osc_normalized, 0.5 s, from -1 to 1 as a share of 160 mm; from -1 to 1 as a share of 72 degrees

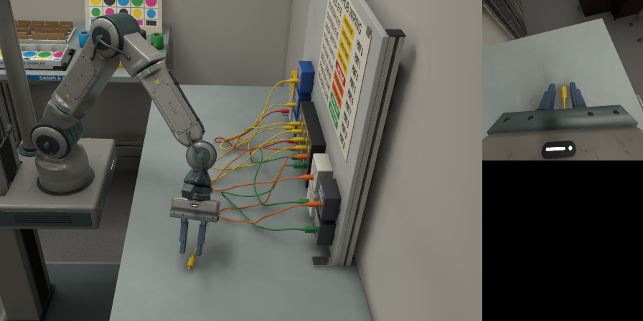R 447 -368 56, -10 -57 -82, -99 17 1, 28. Base. Camera 495 -1257 968, 5 81 -59, 100 -3 4

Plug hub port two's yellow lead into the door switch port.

[0.000, 0.025, -0.088, -0.005, 0.005, -0.021, 0.49, 0.000, 0.000, 0.000]
